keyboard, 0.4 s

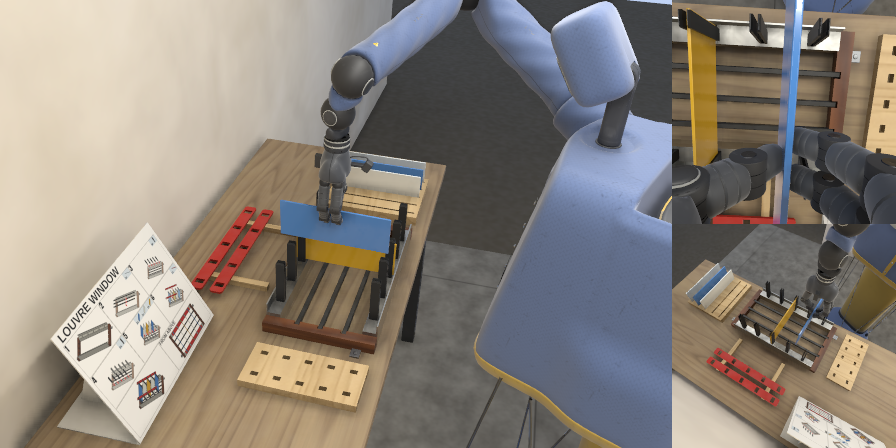R 21 914 1418, -1 100 -1, -27 -1 -96, 0, tips 0 -10 175, 15 11 177, -15 11 178. Base. Camera 1213, 2 55 83, 100 -3 0

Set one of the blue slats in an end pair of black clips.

> a10 f23 s40
